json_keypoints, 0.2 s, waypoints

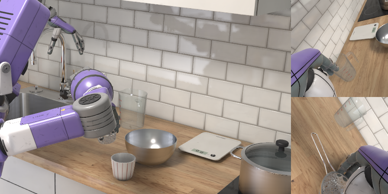R 440 128 131, 18 -18 -97, 49 87 -7, 58, tips 15 9 124, 21 82 125, 4 82 125, -12 76 122. L 318 483 330, 0 0 -100, -100 0 0, 96, tips 15 12 123, 21 -106 124, 4 -106 125, -13 -107 122. Camera 282 -1371 730, 18 94 -30, 98 -18 4
{"right": {"points": [418.3, 149.6, 247.2, 421.2, 94.1, 133.9, 459.6, 161.6, 128.6], "thumb": [15.0, 9.2, 124.4], "index": [21.2, 82.3, 125.1], "middle": [3.8, 81.9, 125.3], "ring": [-12.3, 76.4, 121.7]}, "left": {"points": [318.0, 483.0, 450.1, 260.1, 482.8, 330.1, 376.1, 482.9, 330.2], "thumb": [15.0, 12.0, 123.1], "index": [21.1, -105.7, 124.2], "middle": [4.0, -106.2, 125.3], "ring": [-12.6, -106.9, 121.5]}}

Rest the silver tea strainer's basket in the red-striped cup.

{"right": {"points": [443.3, 111.2, 246.6, 451.2, 63.0, 132.6, 484.5, 116.5, 129.7], "thumb": [15.9, 21.2, 123.5], "index": [21.0, 75.3, 124.4], "middle": [3.8, 78.0, 124.5], "ring": [-12.3, 76.3, 121.7]}, "left": {"points": [317.9, 482.7, 450.2, 260.0, 482.6, 330.2, 376.0, 482.8, 330.2]}}
